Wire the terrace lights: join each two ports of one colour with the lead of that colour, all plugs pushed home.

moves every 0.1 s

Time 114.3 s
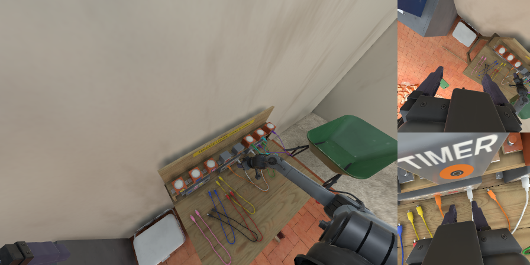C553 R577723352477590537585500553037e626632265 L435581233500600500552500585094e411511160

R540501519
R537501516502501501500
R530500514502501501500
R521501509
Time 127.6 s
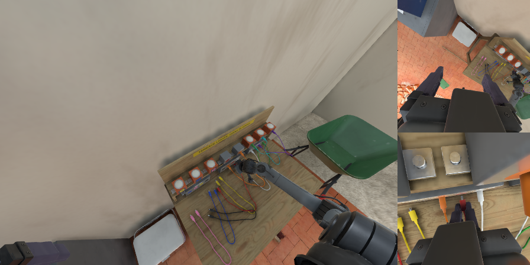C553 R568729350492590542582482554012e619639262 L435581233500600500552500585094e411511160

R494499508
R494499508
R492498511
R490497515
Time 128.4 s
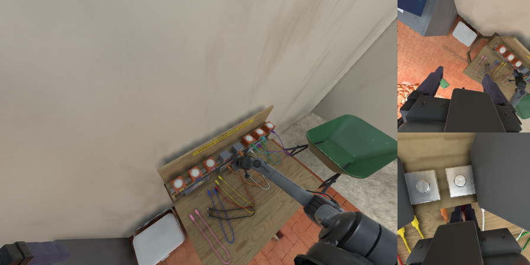C553 R565730354494592539582482554012e614641267 L435581233500600500552500585094e411511161

R494495509
R497497505
R499498501
R501498499e507495497
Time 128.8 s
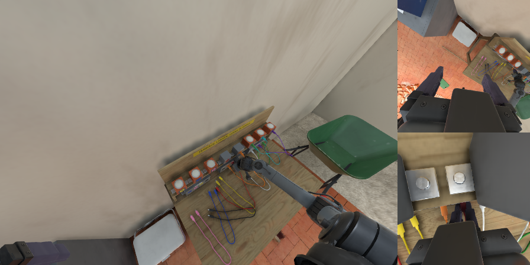C553 R566730353492591542582482554012e615641265 L435581233500600500552500585094e411511160

R501498498e506496499
hold
hold
hold
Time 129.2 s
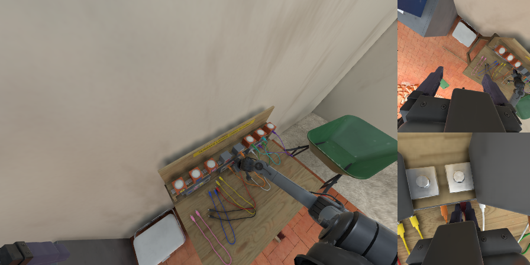C553 R566730353492590542582482554012e617640265 L435581233500600500552500585094e411511160

R501499498500500500513
hold
hold
hold
R500499500
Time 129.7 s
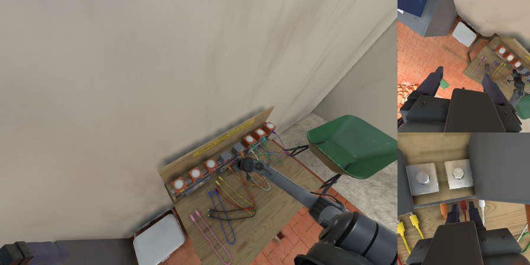C553 R566730353492590542582482554025e617640265 L435581233500600500552500585094e411511160

R501493497
R501486491
R493485480499500501500
R481487468498499503500
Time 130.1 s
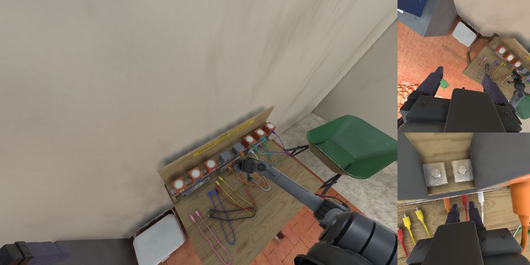C553 R565725348491590542582483554025e620638261 L435581233500600500552500585094e411511160

R471492461497498504500
R465497459497498504500
R462499459497499505500
R462500458497499505500
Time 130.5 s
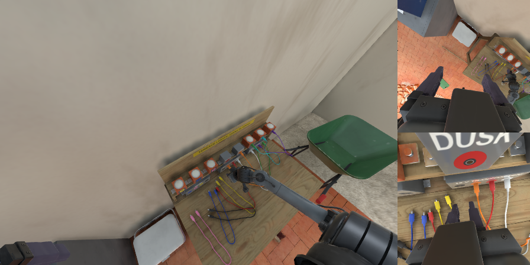C553 R551722330484591537582491557025e620640253 L435581233500600500552500585094e411511160

R464500459497498505500
R466500462497498505500
R474499471497499503500e496503493
R482499481498499502500e497502497
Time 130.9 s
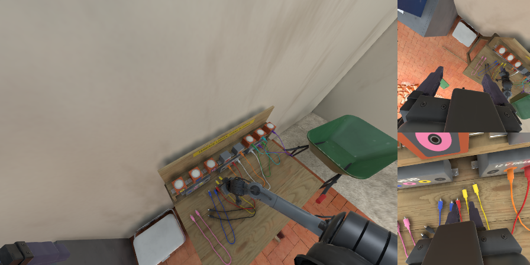C553 R536722314478592533581499559025e618642247 L435581233500600500552500585094e411511160

R491499491
hold
hold
hold
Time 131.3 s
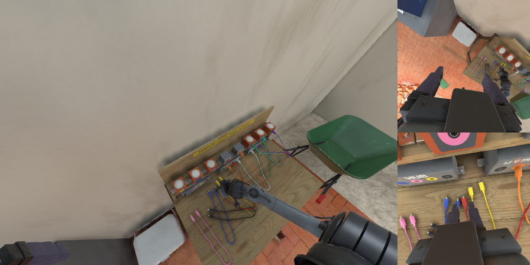C553 R534722312477592532581500559025e617643246 L435581233500600500552500585094e411511160

hold
R502507497500500500495
R504514495
R506522493
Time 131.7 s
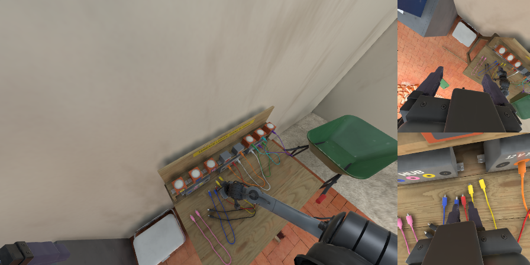C553 R535726310477592532581500559020e618642246 L435581233500600500552500585094e411511160

R506526493500501500500
R504526495
R501522498
R500516501
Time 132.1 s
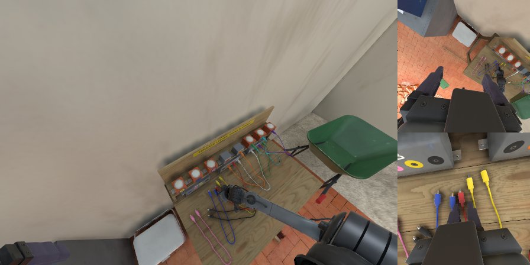C553 R536737309477592532581500558020e616644246 L435581233500600500552500585094e411511160

R500511500500500500505
R500506500
R500502500
hold
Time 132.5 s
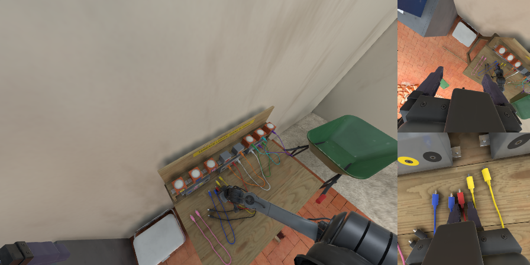C553 R536739309477592533581500558025e614645246 L435581233500600500552500585094e411511160

hold
hold
hold
R497500504
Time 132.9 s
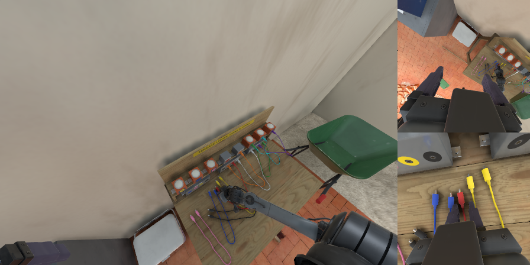C553 R536739309477592532581500558025e614645246 L435581233500600500552500585094e411511160

R493500507
R491500509
R493501507
R496501504
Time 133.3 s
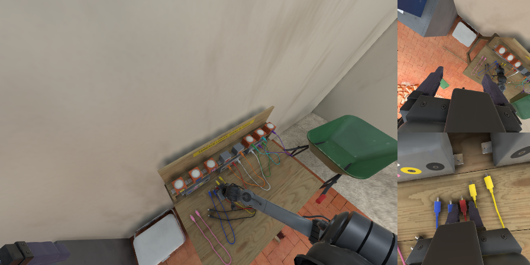C553 R533739312477592532581500558025e611647248 L435581233500600500552500585094e411511160

hold
R499501501500500500475
R500501500
hold
